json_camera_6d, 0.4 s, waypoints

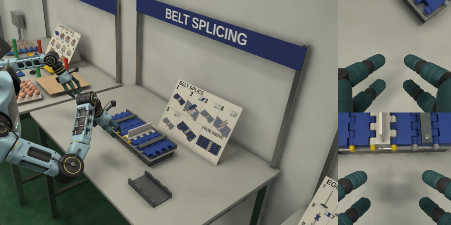R -258 81 1531, 35 59 72, 64 42 -65, 60, tips 19 -38 120, 19 38 120, -19 38 120, -19 -38 120. L -502 -108 1818, 45 77 46, 3 49 -87, 22, tips 18 19 131, 19 -19 131, -19 -20 131, -19 19 131. Base. Camera 1003, 6 -87 -49
{"right": {"position": [-0.258, 0.081, 1.531], "rotation": [0.686, -0.690, 0.231, 0.636, 0.416, -0.649], "gripper": 0.060, "thumb": [0.019, -0.038, 0.120], "index": [0.019, 0.038, 0.120], "middle": [-0.019, 0.038, 0.120], "ring": [-0.019, -0.038, 0.120]}, "left": {"position": [-0.502, -0.108, 1.818], "rotation": [0.891, -0.409, -0.197, 0.035, 0.495, -0.868], "gripper": 0.022, "thumb": [0.018, 0.019, 0.131], "index": [0.019, -0.019, 0.131], "middle": [-0.019, -0.020, 0.131], "ring": [-0.019, 0.019, 0.131]}, "base": [0.000, 0.000, 0.000]}

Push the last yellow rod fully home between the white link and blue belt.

{"done": true}
